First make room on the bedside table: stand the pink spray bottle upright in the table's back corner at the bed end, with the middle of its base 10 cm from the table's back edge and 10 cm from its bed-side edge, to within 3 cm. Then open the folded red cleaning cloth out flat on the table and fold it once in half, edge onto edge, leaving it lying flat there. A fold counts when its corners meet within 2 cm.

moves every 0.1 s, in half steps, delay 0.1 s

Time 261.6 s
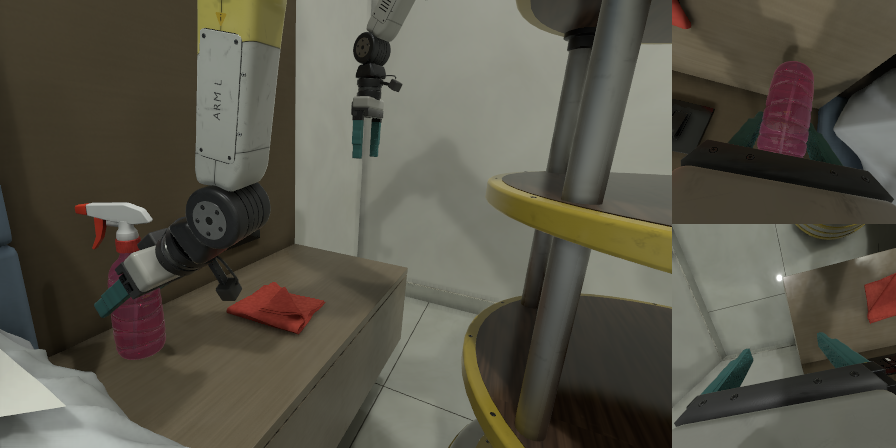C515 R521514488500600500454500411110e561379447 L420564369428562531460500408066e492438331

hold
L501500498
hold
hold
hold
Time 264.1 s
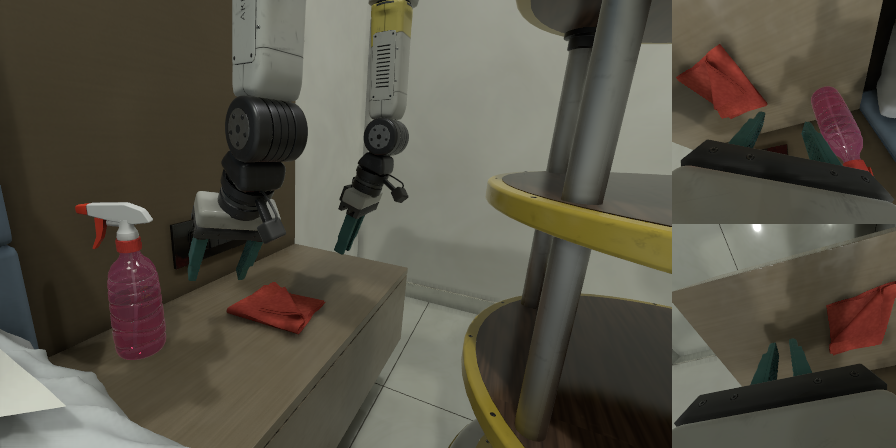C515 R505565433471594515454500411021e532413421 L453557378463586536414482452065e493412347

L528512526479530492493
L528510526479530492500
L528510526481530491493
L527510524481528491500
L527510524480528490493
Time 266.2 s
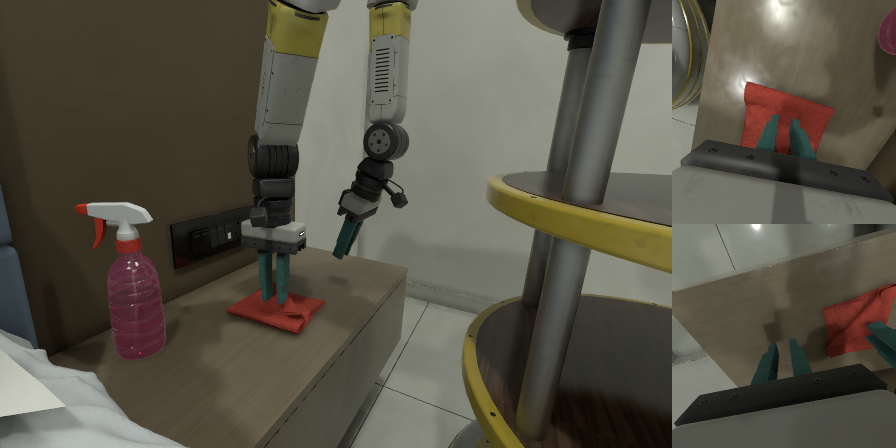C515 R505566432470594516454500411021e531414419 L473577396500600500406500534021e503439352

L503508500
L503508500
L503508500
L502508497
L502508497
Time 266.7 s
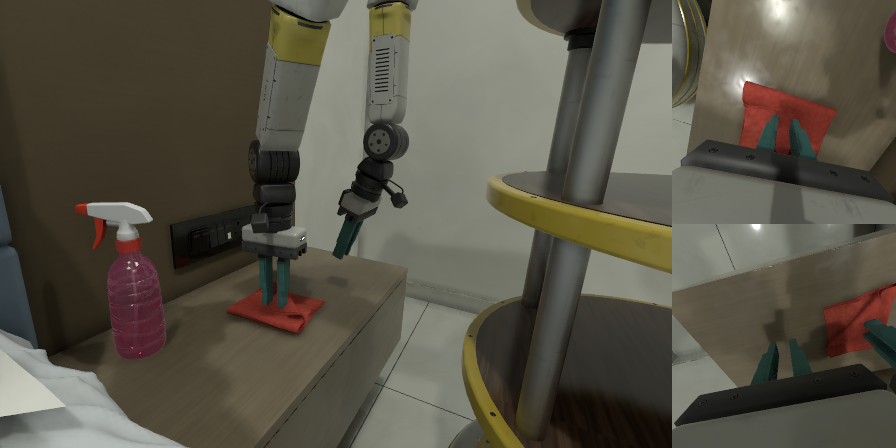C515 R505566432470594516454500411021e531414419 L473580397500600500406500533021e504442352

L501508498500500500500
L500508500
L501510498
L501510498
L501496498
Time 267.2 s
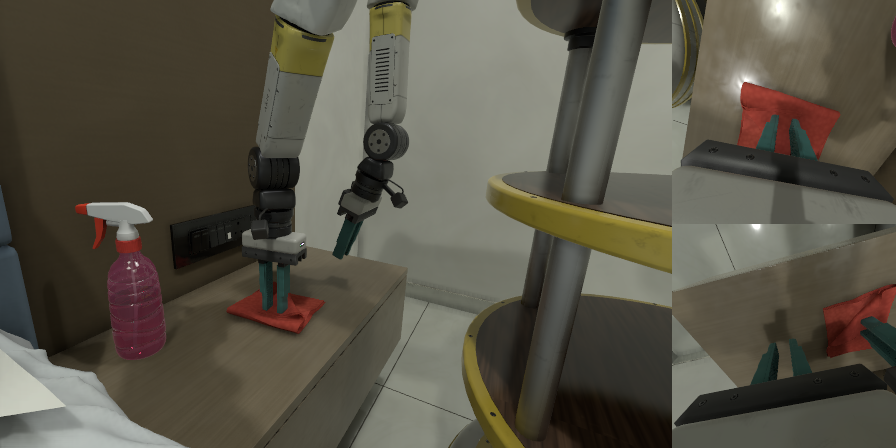C515 R505566432470594516454500411021e531414419 L473583396500600500406500533021e506446352

hold
hold
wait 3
L501498498
L501498498500500500490
L501498498
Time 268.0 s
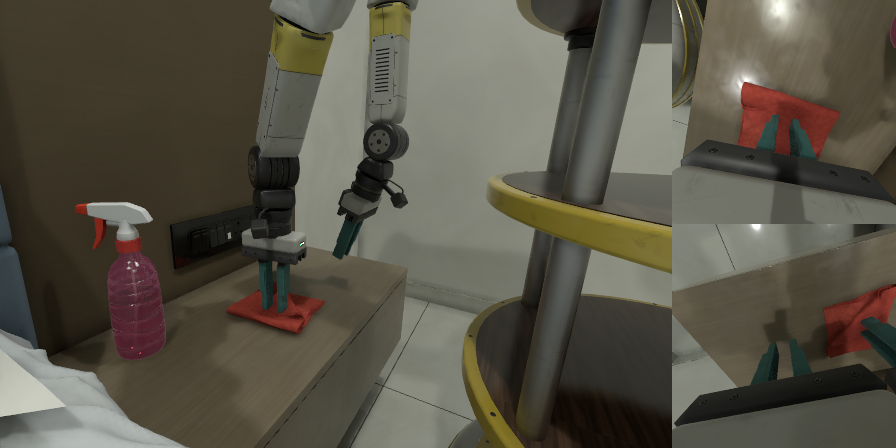C515 R505566432470594516454500411021e531414419 L473582396500600500405500533021e506445352

hold
hold
hold
hold
L501498498500500500496
hold
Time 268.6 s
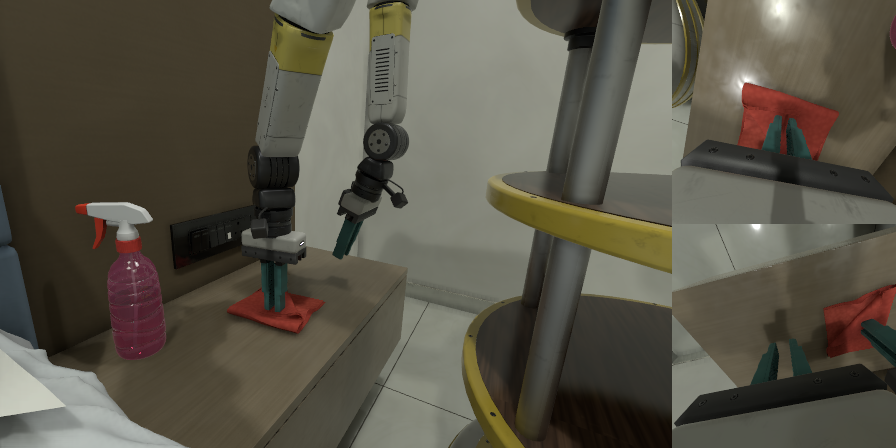C515 R505566432470594516454500411021e531414419 L473582396500600500405500533004e506445352

hold
L501498498500500500495
hold
hold
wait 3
L501494498
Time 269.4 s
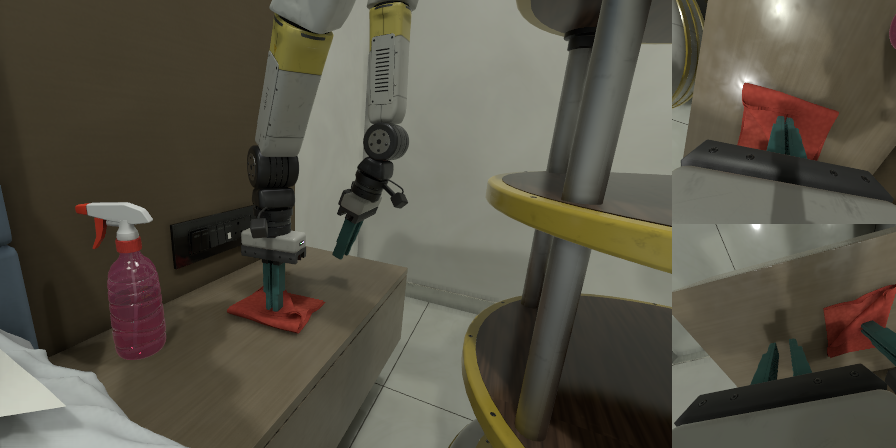C515 R505566432470594516454500411021e531414419 L473582396500600500406500533003e506445352

L500474493
R500498497 L501454486500498500500
R496500492 L498442476500490500500
R492502484 L496444468500478500500
R488504476 L495462466500470500500
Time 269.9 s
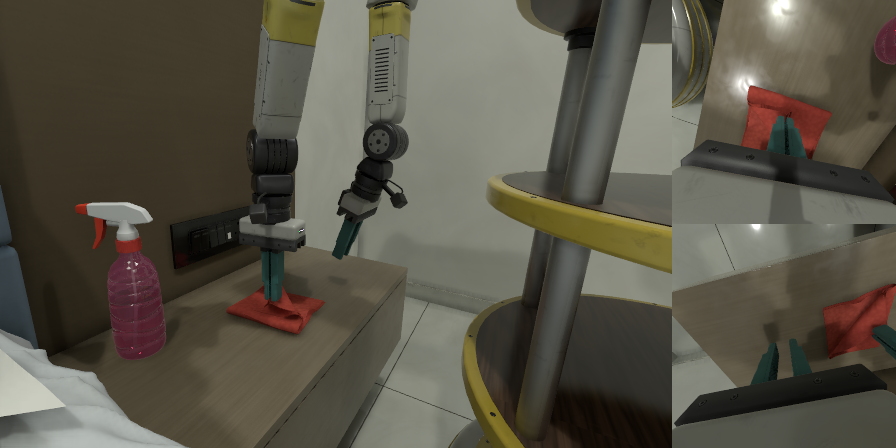C515 R504566431470594516454500411021e530414418 L472572393499600500404499527003e499428352

R486506472 L496480468500466500500
R486506472 L496488468501462498500
R486506472 L495490469500462497500
R484506471 L495490469498462499500
R484506471 L495488469500462500500
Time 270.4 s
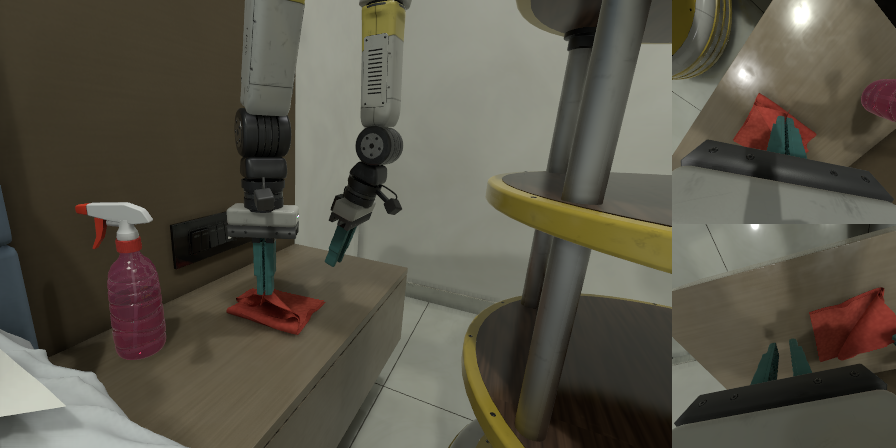C515 R500568424470594516454500411021e527416412 L471568385500600500400500498003e496422350

R484506474 L495490469500464500500
R484506474 L495490469500464500500
R486506472 L495490469499462502500
R484506471 L495490469500462500500
R484506471 L495488469500464500500
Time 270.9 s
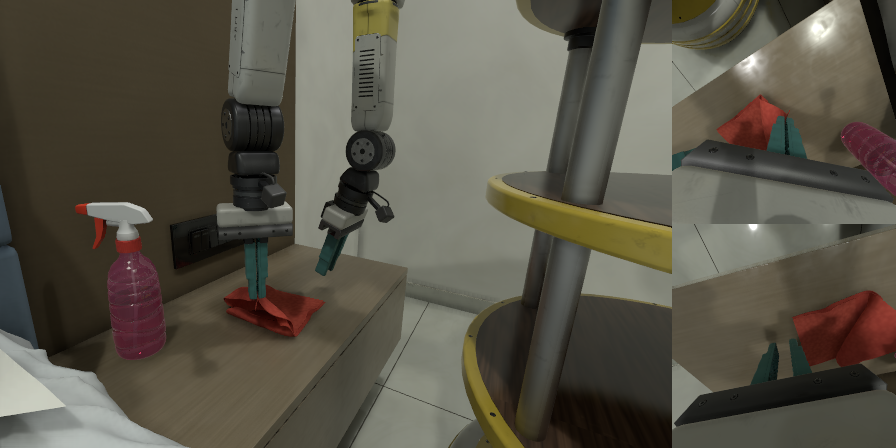C515 R495571416470594516453500411021e523419402 L469565376500600500409500459003e494416348

R486506472 L495488469500464500500
R486508472 L497490470500464500500
R484512474500498500500 L496492475500468500500
R488522476 L499494484500480500500
R491528481
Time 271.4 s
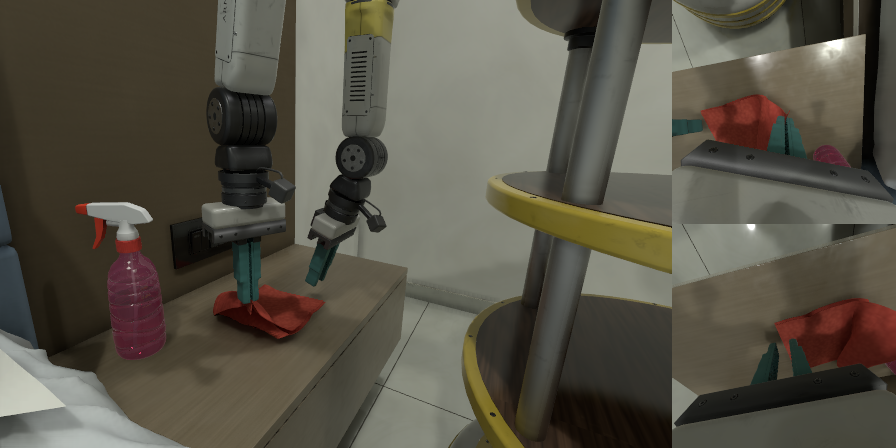C515 R490574409470594516454500411021e521423394 L467563368500600500426500433003e492413346

R498520489
hold
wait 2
R500498500 L501498498
hold
R499498502 L501500498
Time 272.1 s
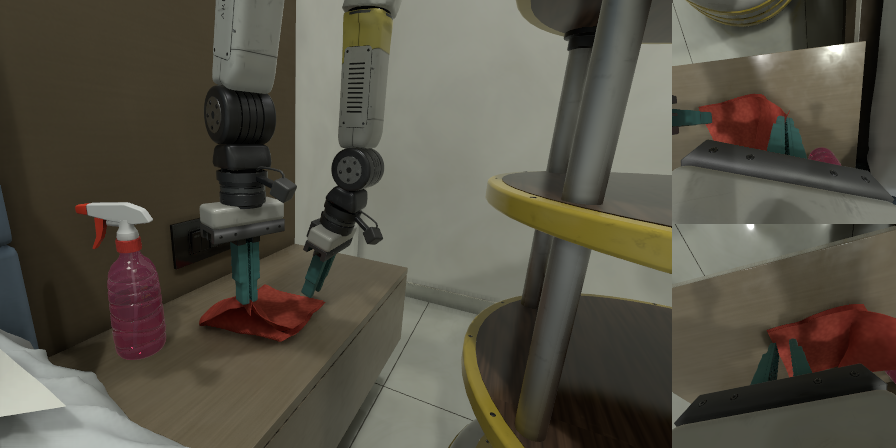C515 R490577407470594515454500411021e522426393 L467563368500600500427500432003e492412346

hold
hold
hold
R503514500
R502530497
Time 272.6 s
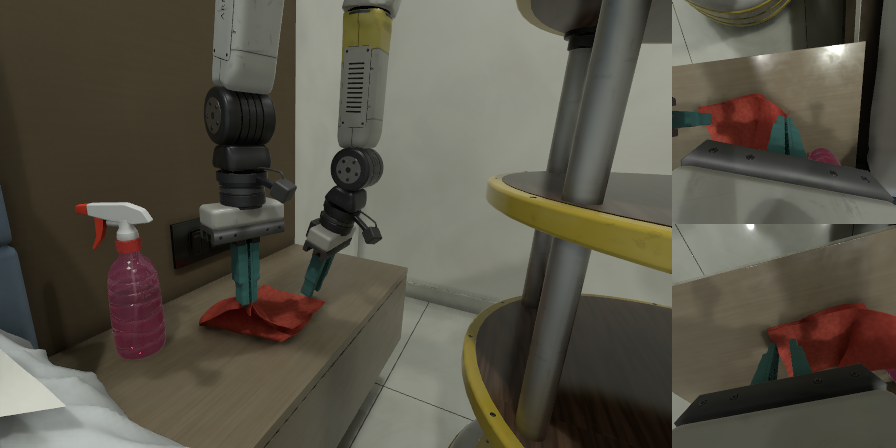C515 R489577407470594515454500411021e522426393 L467563368500600500427500432003e492413346

R505530496
R504520498
R500510500
hold
hold
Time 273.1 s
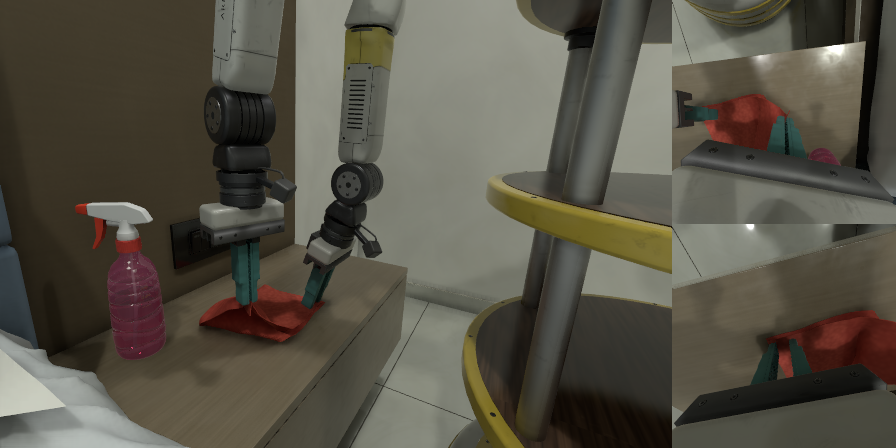C515 R490583407470594515454500411021e523432392 L467563368500600500427500432003e492413346

R503500500500500500490
R503498500500500500490
R504498498500500500490
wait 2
R503500500500500500495
R503500500500500500495
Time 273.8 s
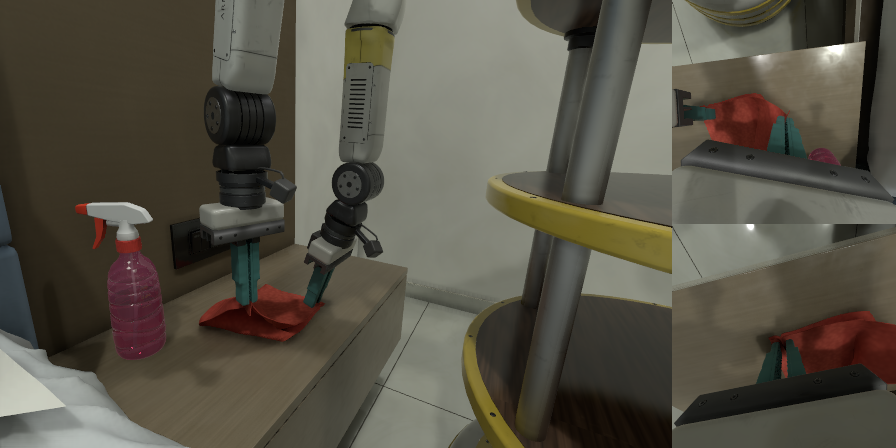C515 R490583407470594515454500411011e523432392 L467563368500600500427500432003e492413346

R501498498500500500495
R500486500500500500495
R499476502
R496472502
R497476500
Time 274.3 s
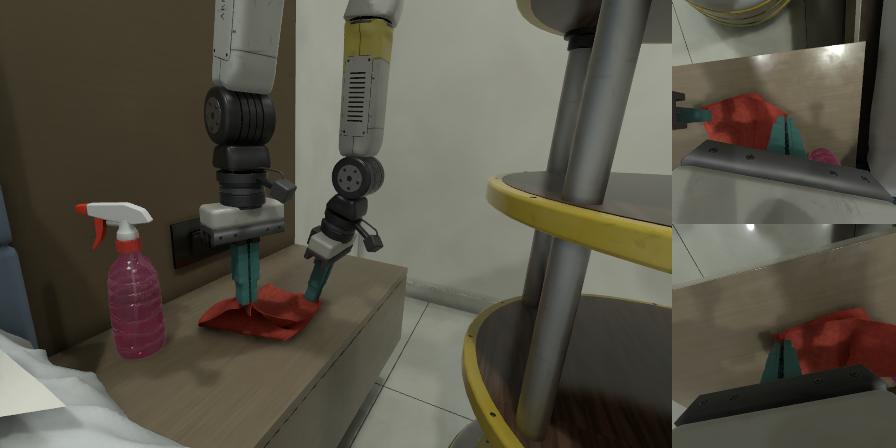C515 R490580407470594515454500411004e522429392 L467563368500600500427500432003e492413346

R500486500500500500490
hold
hold
hold
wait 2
R498510499
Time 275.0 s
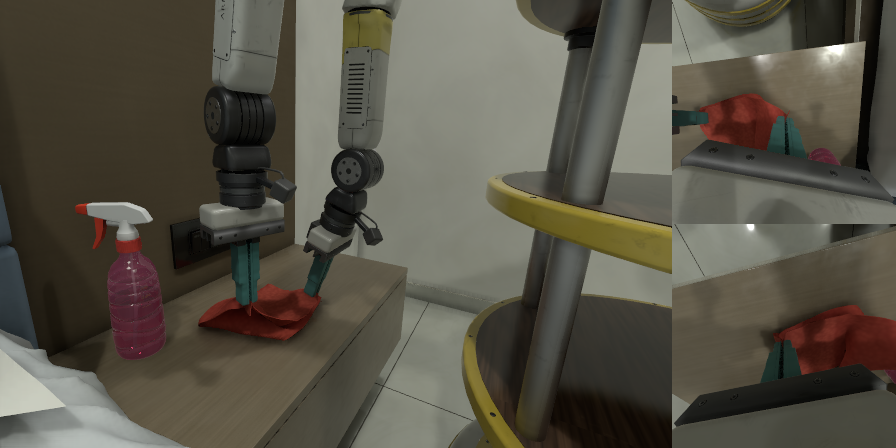C515 R490578407470594515454500411004e522426393 L467563368500600500427500432003e492413346

R497522498
R498524496
R498520496500500503511
R498512499
R503504502500500500524
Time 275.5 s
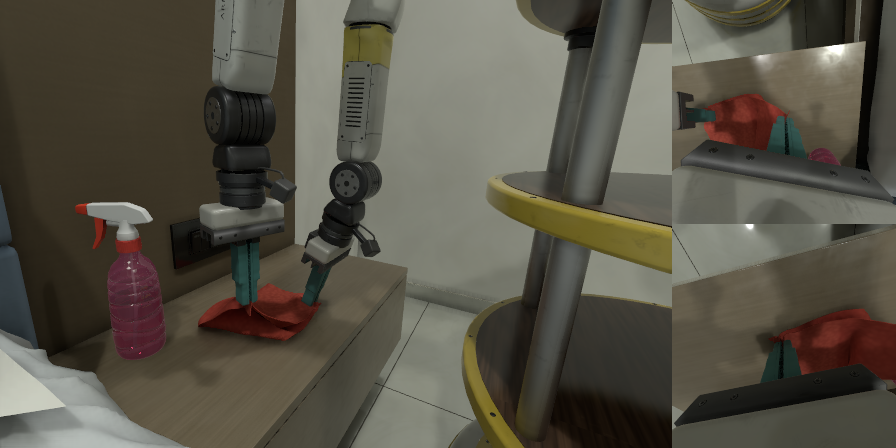C515 R489583406470594516454500411004e523432391 L467563368500600500427500432003e492413346

R504500505
R502500507
R504500505
R504500505
hold
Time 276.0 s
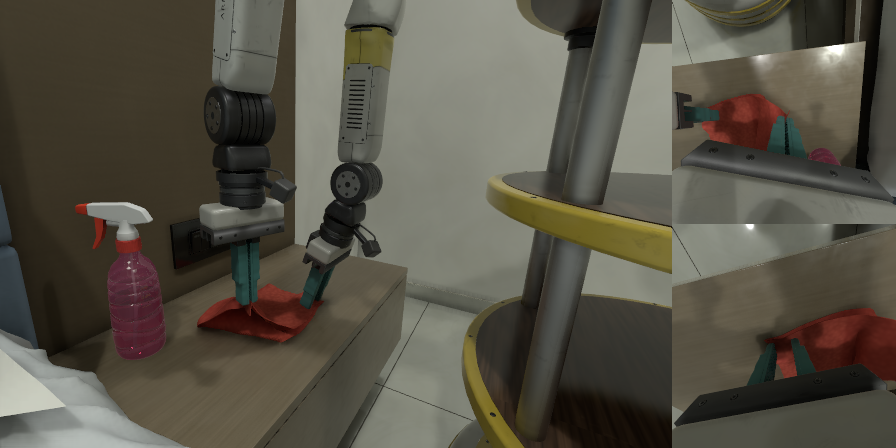C515 R489583407470594515454500411027e523432392 L467563368500600500427500432003e492413346

R503498502
R500486500
R498476496
R498474493
R499478494
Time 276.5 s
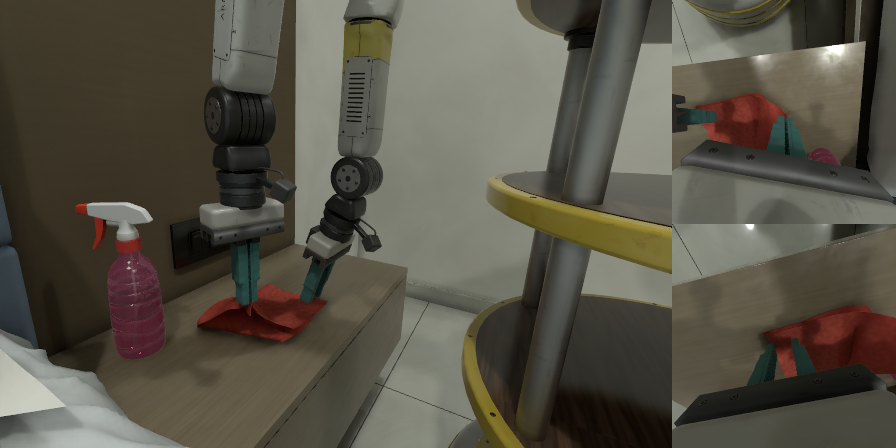C515 R489580407470594515454500411028e522429393 L467563368500600500427500432003e492413346

R501486496
R501494498
hold
hold
R500510490500500500494
R499524482
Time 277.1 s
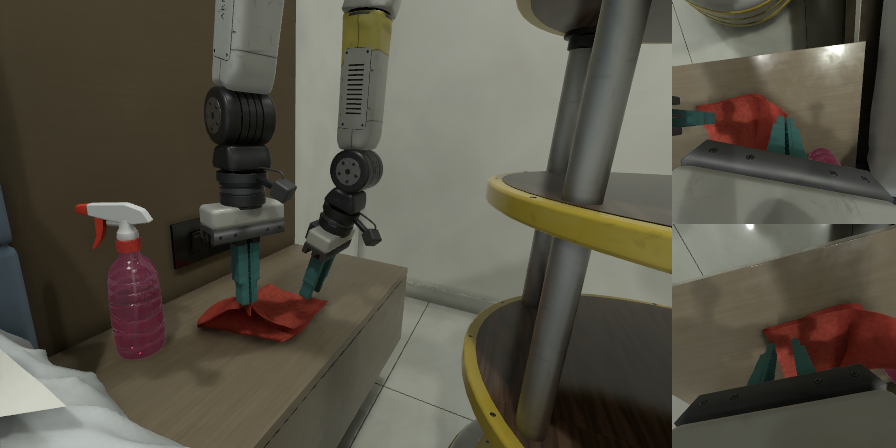C515 R489578406470594516454500411028e522427392 L467563368500600500427500432003e492413346

R501526486
R502520494
R501512498
hold
hold
